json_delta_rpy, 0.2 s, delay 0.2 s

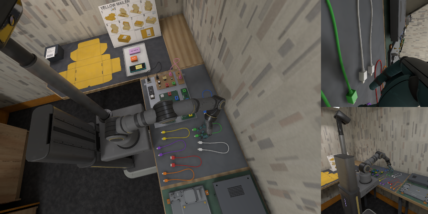R 468 -80 40, -64 0 -77, 0 -100 0, 18, tips 13 18 105, 13 60 106, 5 37 62. Base. Camera 307 -238 903, -2 41 -91, 97 -22 -12

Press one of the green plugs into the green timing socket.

{"arm": {"position": {"x": -0.4, "y": 0.4, "z": -4.6}, "grip": 0.05, "thumb": {"thumb_x": 0.1, "thumb_y": 2.6, "thumb_z": 0.0}, "index": {"index_x": 1.0, "index_y": -5.2, "index_z": 0.1}}}
